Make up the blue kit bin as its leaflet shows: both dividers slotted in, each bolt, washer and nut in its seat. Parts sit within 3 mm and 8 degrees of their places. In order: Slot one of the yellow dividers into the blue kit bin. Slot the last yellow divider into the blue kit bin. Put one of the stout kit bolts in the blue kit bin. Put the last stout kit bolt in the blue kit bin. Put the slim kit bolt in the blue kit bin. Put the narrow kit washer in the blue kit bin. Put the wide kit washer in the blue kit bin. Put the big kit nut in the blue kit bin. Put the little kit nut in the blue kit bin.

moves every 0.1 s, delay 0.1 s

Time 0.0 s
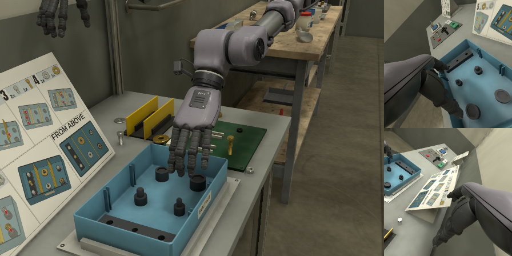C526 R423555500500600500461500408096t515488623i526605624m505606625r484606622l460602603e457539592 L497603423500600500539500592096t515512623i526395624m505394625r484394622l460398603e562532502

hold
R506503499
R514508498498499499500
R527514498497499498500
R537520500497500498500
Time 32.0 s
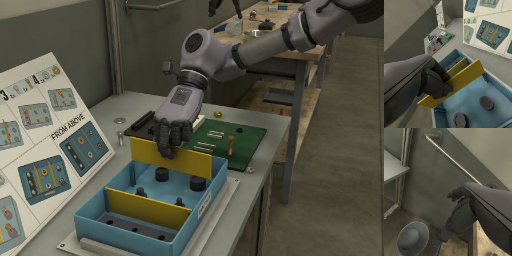C526 R531571640500600500408500539096t515488623i526605624m505606625r484606622l460602603e618547591 L486604429495600494547508588000t514459623i521447626m505447625r488457556l472459551e574526435

L500507500
L500511501
L500516500
L500520500
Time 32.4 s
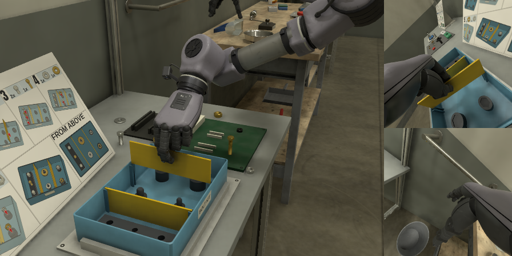C526 R531571640500600500408500539096t515488623i526605624m505606625r484606622l460602603e618547591 L486607428495600493546508588000t514459623i521447626m505447625r488457556l472459551e574528438

L499521501
L499524501i498521490m500516490
L500528500
L501525500
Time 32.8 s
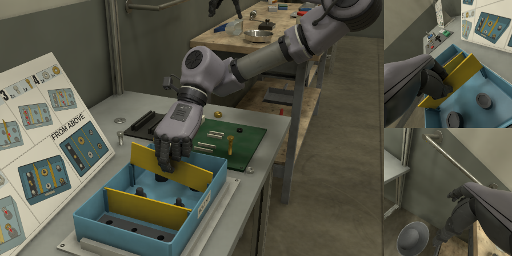C526 R531571640500600500408500539096t515488623i526605624m505606625r484606622l460602603e618547591 L486613428494600493547509588000t513460623i521448626m505448624r488457556l472459551e574532443

L502519499500500500500
L503518500
hold
hold
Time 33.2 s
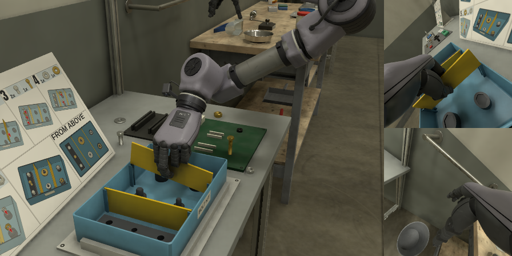C526 R530571640500600500408500539096t515488623i526605624m505606625r484606622l460602603e618547591 L485616428495600493547509588000t513463624i521450625m505450622r488457554l472459551e573533445

L503514501
L503511501
L503505500
L503500500
L503497500
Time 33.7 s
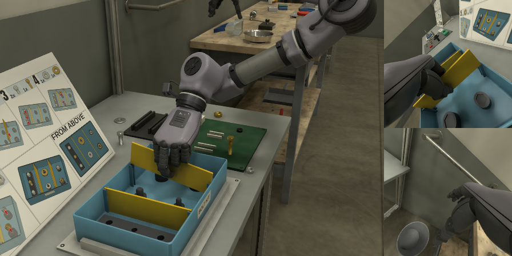C526 R531571640500600500408500539096t515488623i526605624m505606625r484606622l460602603e618547591 L485616428495600493547508588000t513462624i521449625m505450623r488457555l472459551e573533444

L502495500
hold
hold
hold
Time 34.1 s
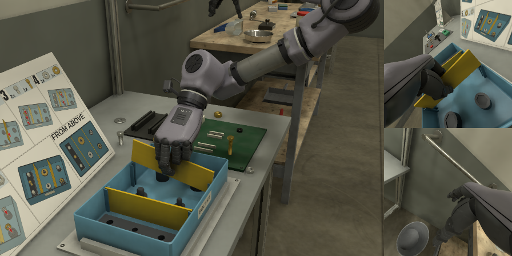C526 R531571640500600500408500539096t515488623i526605624m505606625r484606622l460602603e618547591 L486614428494600493547509588000t513462624i521449625m505449623r488457556l472459551e573532443

L500496500499500498500
L500492500497500496500
L498490501494499490500
L497489502491498486500
L497490502494499490500
